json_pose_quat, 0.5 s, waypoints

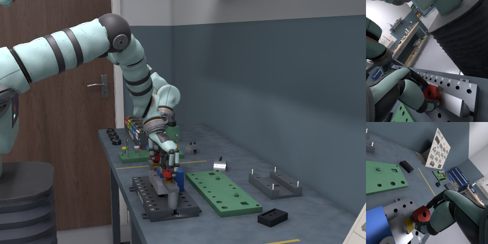R 483 -86 116, -1 0 -100, 34 -94 0, 19, tips 12 17 105, 13 60 105, 5 37 53. L 483 90 117, 0 0 -100, 49 87 0, 19, tips 14 -17 105, 13 -61 106, 6 -37 53. Base. Camera 204 -1237 500, 26 94 -20, 96 -27 -1
{"right": {"position": [0.483, -0.086, 0.116], "rotation": [0.000, -0.985, -0.174, 0.005], "gripper": 0.019, "thumb": [0.012, 0.017, 0.105], "index": [0.013, 0.060, 0.105], "middle": [0.005, 0.037, 0.053]}, "left": {"position": [0.483, 0.090, 0.117], "rotation": [0.001, 0.253, 0.968, -0.001], "gripper": 0.019, "thumb": [0.014, -0.017, 0.105], "index": [0.013, -0.061, 0.106], "middle": [0.006, -0.037, 0.053]}, "base": [0.000, 0.000, 0.000]}

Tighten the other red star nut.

{"right": {"position": [0.485, -0.085, 0.116], "rotation": [0.002, -0.958, -0.286, 0.002], "gripper": 0.024, "thumb": [0.012, 0.013, 0.105], "index": [0.013, 0.064, 0.105]}, "left": {"rotation": [0.000, 0.140, 0.990, -0.002], "gripper": 0.025, "thumb": [0.014, -0.012, 0.105], "index": [0.013, -0.064, 0.106]}, "base": [0.000, 0.000, 0.001]}
